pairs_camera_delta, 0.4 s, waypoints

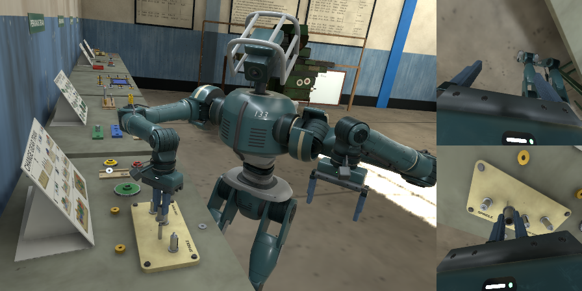R -163 180 891, -10 93 34, -85 -26 45, 19. L 298 160 814, -9 93 35, -82 -27 50, 110. Base. Camera 607, 10 -93 -34

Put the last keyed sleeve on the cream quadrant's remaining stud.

R: position x=+0 y=+9 z=+1 rotation rx=-0.1 ry=+0.0 rz=+0.0 grip=-10 | L: position x=+0 y=+0 z=+0 | base forward=+0 left=+0 turn_left=+0.0
